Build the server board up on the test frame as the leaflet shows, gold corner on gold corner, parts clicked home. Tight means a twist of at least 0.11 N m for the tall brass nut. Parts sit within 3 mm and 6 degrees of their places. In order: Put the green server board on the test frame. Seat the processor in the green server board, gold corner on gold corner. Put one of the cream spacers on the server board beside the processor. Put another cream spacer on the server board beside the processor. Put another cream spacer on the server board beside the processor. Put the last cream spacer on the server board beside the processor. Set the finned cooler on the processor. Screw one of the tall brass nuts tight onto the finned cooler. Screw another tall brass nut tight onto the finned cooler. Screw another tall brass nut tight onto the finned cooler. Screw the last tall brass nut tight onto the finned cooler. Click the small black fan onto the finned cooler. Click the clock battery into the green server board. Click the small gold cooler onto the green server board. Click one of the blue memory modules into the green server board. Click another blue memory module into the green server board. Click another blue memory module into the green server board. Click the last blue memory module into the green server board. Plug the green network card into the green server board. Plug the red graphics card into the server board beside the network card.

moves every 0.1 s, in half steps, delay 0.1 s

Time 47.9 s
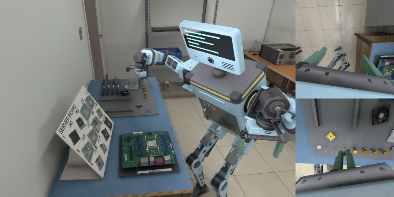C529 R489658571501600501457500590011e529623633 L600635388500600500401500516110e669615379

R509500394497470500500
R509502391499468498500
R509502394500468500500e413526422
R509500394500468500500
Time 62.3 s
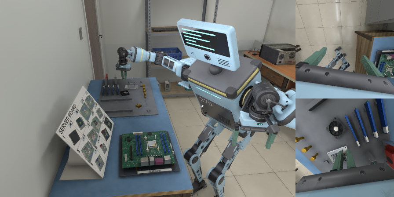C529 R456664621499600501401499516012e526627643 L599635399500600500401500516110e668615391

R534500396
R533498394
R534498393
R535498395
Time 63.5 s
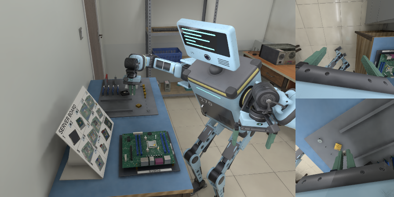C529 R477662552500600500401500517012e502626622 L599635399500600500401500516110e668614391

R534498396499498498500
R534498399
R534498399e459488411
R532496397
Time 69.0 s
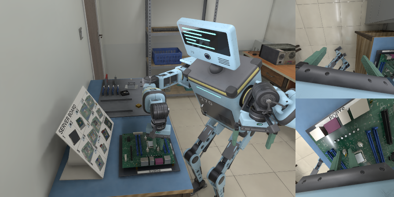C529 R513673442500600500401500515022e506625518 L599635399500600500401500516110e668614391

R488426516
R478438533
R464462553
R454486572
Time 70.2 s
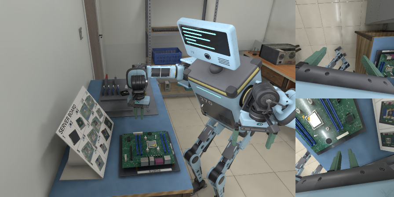C529 R486661490499600500401499515022e486623564 L599635399500600500401500516110e668614391

R455502598
R458502598e504498592
R461502598
R461502601
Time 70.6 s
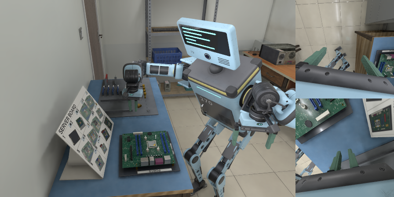C529 R477661511499600500401499515022e487623585 L599635399500600500401500516110e668614391

R463502601
R466502601
R468502603
R469504604
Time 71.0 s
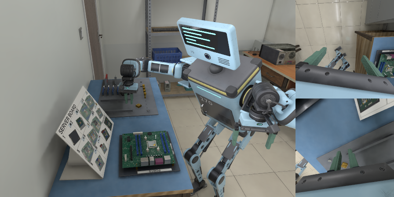C529 R470662534499600500401500515022e493625605 L599635399500600500401500516110e668614391

R470504603500502500500
R473502603
R476502606
R477502605
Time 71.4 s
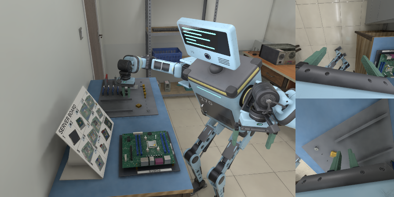C529 R464663557500600499401500516022e502627621 L599635399500600500401500516110e668614391

R480502605
R482502606
R483502608
R484502607
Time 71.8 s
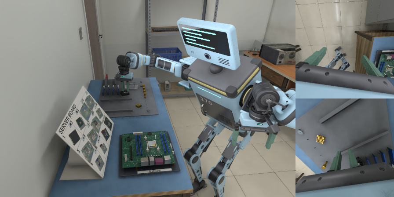C529 R460663580500600499401500516022e513627633 L599635399500600500401500516110e668614391

R488502608
R491502609
R493502607e540504531
R493504607e538508528
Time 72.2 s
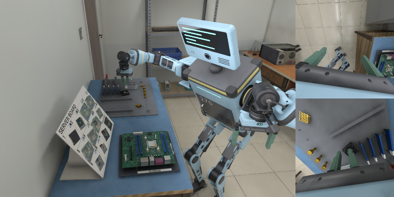C529 R458664604500600499401500516022e523626641 L599635399500600500401500516110e668614391

R496502607e537506524
R497502609
R500504609502502499500
R503502606
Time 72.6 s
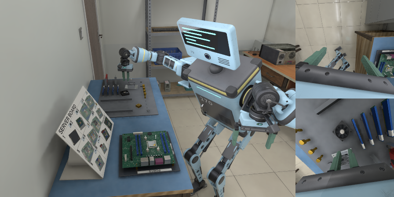C529 R458664627500600499401500516022e530627646 L599635399500600500401500516110e668614391

R504502608
R506502607
R508502607e511504506
R510502606e507508502
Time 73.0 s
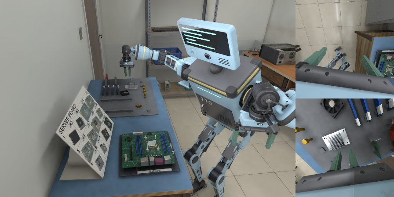C529 R460665651500600499401501516022e534627648 L599635399500600500401500516110e668614391

R509504601
R511508594
R511524576
R506544556
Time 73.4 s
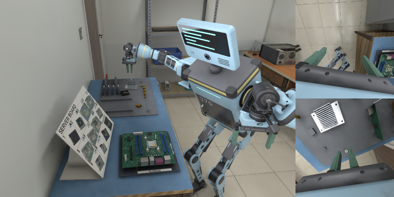C529 R462668671500600499401500516022e533627647 L599635399500600500401500516110e668614391

R504554531
R502554514
R501542507
R500528503
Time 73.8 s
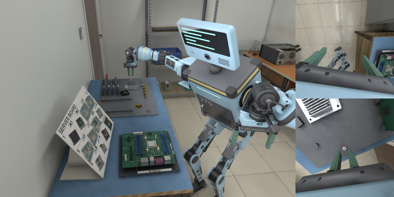C529 R463679676500600499401500516022e534627647 L599635399500600500401500516110e668614391

R500514500
hold
hold
R502512496501500502517
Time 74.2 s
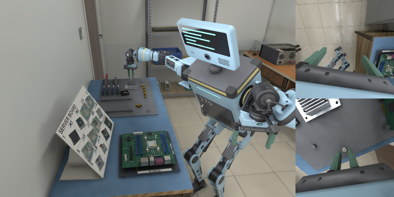C529 R463680676500600500401500516022e534628647 L599635399500600500401500516110e668614391

R502524496
R502526499e503512503
R500524500
R499514498
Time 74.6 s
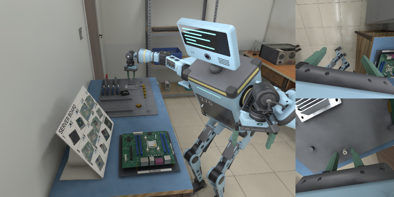C529 R463686675500600500401500517039e535629648 L599635399500600500401500516110e668614391

hold
hold
R500500500
R500500500500500500461
hold
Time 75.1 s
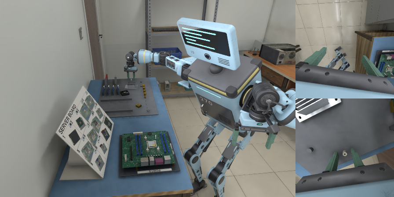C529 R463686675500600500401500517039e535629648 L599635399500600500401500516110e668614391

hold
hold
hold
hold
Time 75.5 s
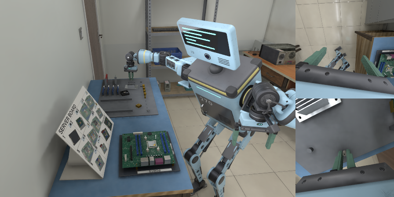C529 R463686675500600500401500517012e535629648 L599635399500600500401500516110e668614391

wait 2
R500488500
R500472500
R500446497
R500426494
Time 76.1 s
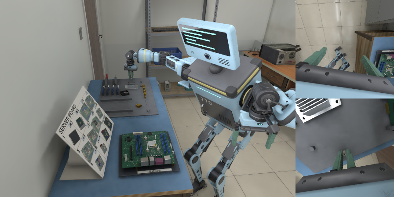C529 R463680675499600500401499516012e535628648 L599635399500600500401500516110e668614391

R505420482
R508430464
R514458443e519502510
R516484425
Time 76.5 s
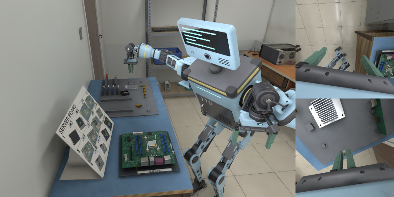C529 R465665667499600501401499517012e538626649 L599635399500600500401500516110e668614391

R520496408e535492512
R525498395e528490510
R526498390
R524496391
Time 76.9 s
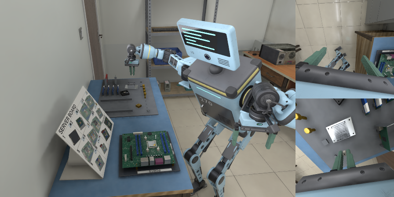C529 R470664646499600501401499516012e544625652 L599635399500600500401500516110e668614391

R526498390e507486502
R527498388
R526498390
R525498388
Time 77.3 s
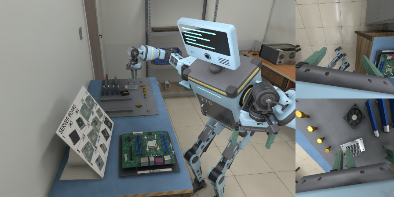C529 R475663622499600501401499517012e544623651 L599635399500600500401500516110e668614391

R525498388
R527498391e461508486
R526498390e452512481
R526498390
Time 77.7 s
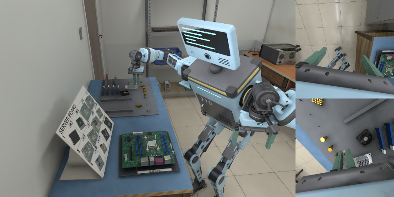C529 R480663598499600501401499517012e536624648 L599635399500600500401500516110e668614391

R524498391499498498500
R524498391
R526496393
R526496393
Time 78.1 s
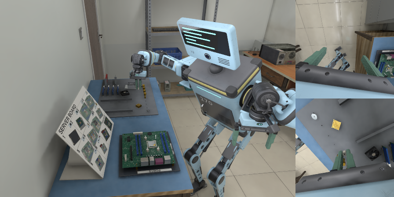C529 R486662575499600501401499516012e521625640 L599635399500600500401500516110e668614391

R526496393
R526498393
R526498393e425504417
R524496391e431494409
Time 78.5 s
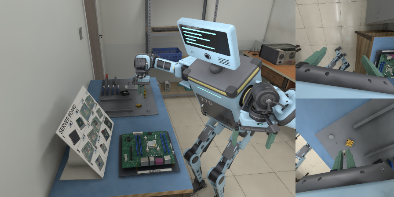C529 R491662551500600501401500516012e504627623 L599635399500600500401500516110e668614391

R524494391
R527498391
R526498393
R524498391e462494393
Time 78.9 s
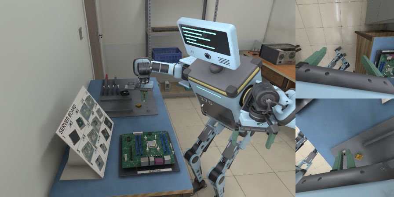C529 R496661527500600501401499516012e491627600 L599635399500600500401500516110e668614391

R526496393e472478392
R526496393e482472394
R524496394
R524496391
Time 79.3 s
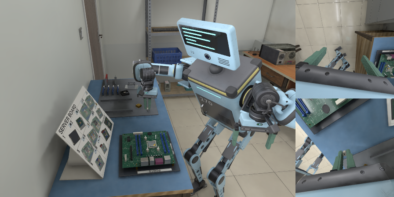C529 R501659504500600501401499516012e486622576 L599634399500600500401500516110e668613391

R526500393
R524498394
R525496395
R524498400
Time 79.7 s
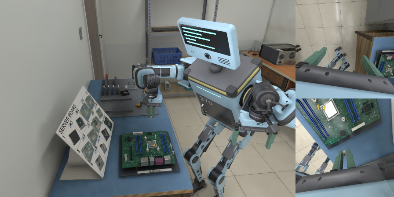C529 R506659483500600501401500516012e488622558 L599635399500600500401500516110e668614391

R520508413
R516522433
R507540459
R503552479
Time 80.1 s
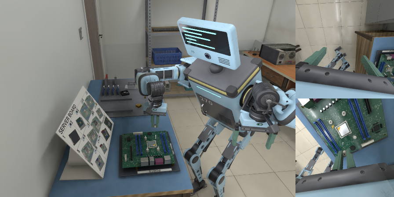C529 R510664465500600501401500516012e493623538 L599635399500600500401500516110e669614391

R501546492e500514497
R502532499500498500500e498508501
R500514500
R500504500
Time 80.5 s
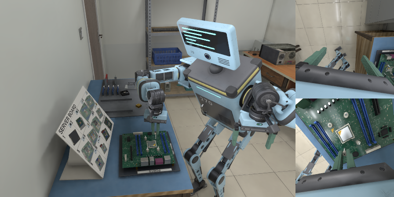C529 R510671464500600501401500515012e493626537 L599635399500600500401500516110e668614391

hold
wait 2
R501502502
R503506503
R501508502
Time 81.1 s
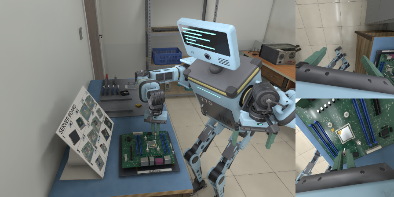C529 R511672464500600501401500515012e493626538 L599635399500600500401500516110e668614391

R500510500
R500512500
R500512500
R500510500
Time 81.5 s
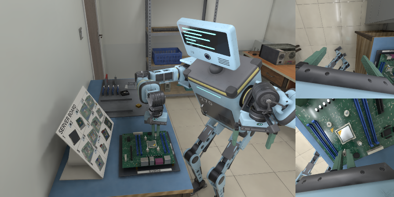C529 R511674464500600501401500515012e493627538 L599635399500600500401500516110e668614391

R500510500
R501512502
R501512502
R500512500
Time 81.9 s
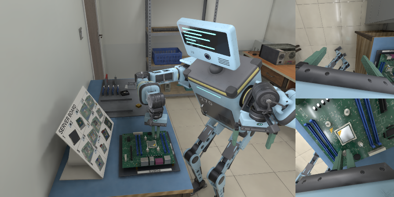C529 R511676464500600501401500515012e493629538 L599635399500600500401500516110e668614391

R500510500
R500510500
R500510500
R500508500
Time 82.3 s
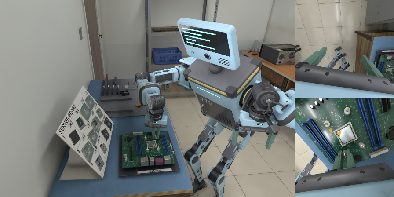C529 R511678464500600501401500515012e493629538 L599635399500600500401500516110e668614391

hold
hold
R500500500500500500510
R500500500500500500509
hold
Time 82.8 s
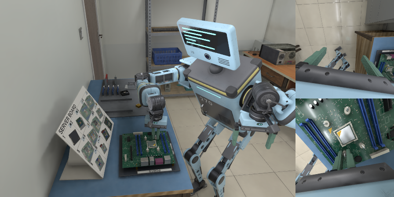C529 R511679464500600501401499515019e493630538 L599635399500600500401500516110e668614391

hold
R500494500
R500484500
R498462501
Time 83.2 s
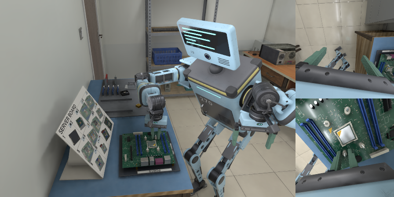C529 R511677464500600501401500515021e493629538 L599635399500600500401500516110e668614391

R498438501
R495420512
R492412531
R485422556e485440553
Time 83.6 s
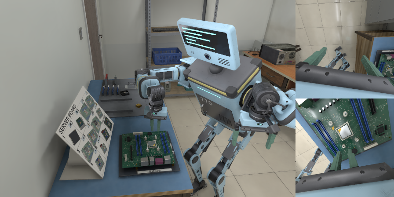C529 R510661467499600500401499515021e493621540 L599635399500600500401500516110e668614391

R479446579e481448578
R474470595
R473492603500498500500
R472502604
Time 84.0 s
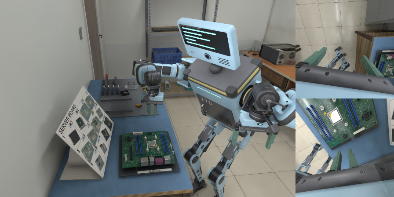C529 R505654487499600500401499514021e488615560 L599635399500600500401500516110e668614391

R473504603502498499500
R475504602500498497500
R473504603502498499500
R472504604502498499500
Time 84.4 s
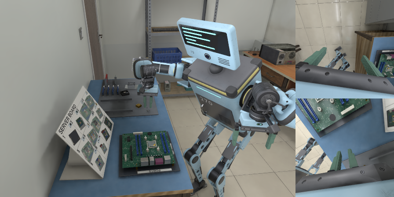C529 R500654507500600499401500513021e487618577 L599635399500600500401500516110e668614391

R472502602500498500500e523508608
R473502600500496500500e530506604
R473502603
R473504603
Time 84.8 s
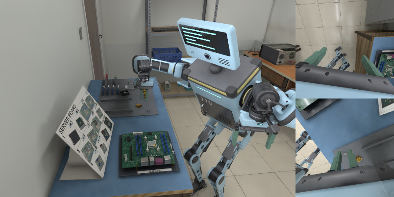C529 R494655532500600499401500511021e494621606 L599635399500600500401500516110e668614391

R472502602502498499500
R473504603
R473504603500498500500
R473502603501496502500
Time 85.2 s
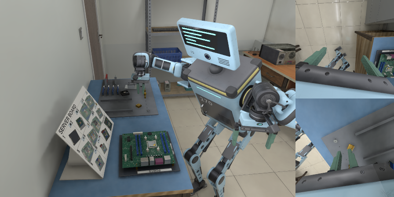C529 R488656555500600499400500509021e506624626 L599635399500600500401500516110e668614391

R472502604
R472502602500498500500
R473502600500498500500
R473504603
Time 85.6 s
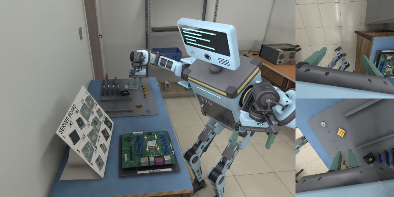C529 R482656578500600499400500507021e520626640 L599635399500600500401500516110e668614391

R472504602500498500500
R472502604
R472502602501498502500e542506524
R473504603503496500500e541498520
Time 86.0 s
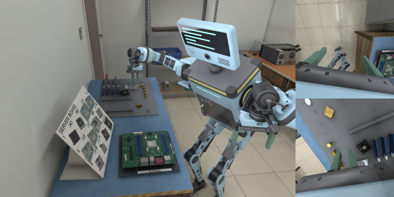C529 R477657600500600499400500506021e532627647 L599635399500600500401500516110e668614391

R473506603e539478517
R475506602e536466514
R473506603e530470511
R474520597498498501500
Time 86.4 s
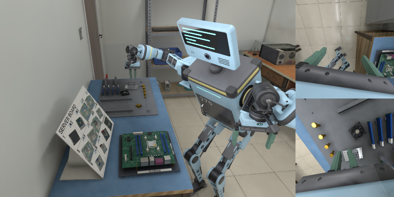C529 R472658620501600499400501504021e538623649 L599635399500600500401500516110e668614391

R476538585
R481552567
R489554539503500500500
R496548517
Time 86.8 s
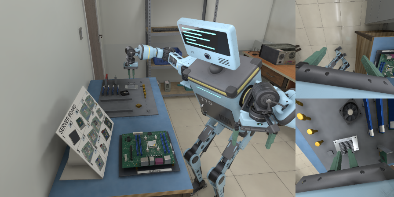C529 R467668637501600499400501503021e542621650 L599635399500600500401500516110e668614391

R500536506
R500522500
hold
hold
